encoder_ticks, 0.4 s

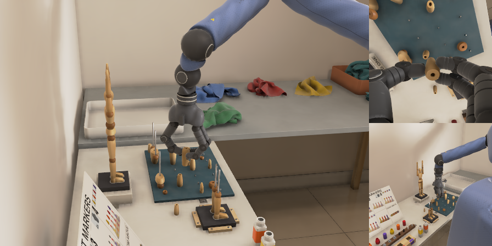R joints 115 25 -121 104 -65 16 -10, 763 -95 111, 1 0 -100, -100 7 -1, 14, tips 0 -19 158, 15 18 159, -15 17 159. Torso joints 564. Camera 471 1027 709, 23 -89 -39, -97 -26 2
3358,2332,673,3232,1304,2234,1939,14,0,-19,158,15,18,159,-15,17,159,564

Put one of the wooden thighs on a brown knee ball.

3398,2296,735,3294,1274,2273,2042,0,0,-16,156,15,14,158,-15,15,158,565
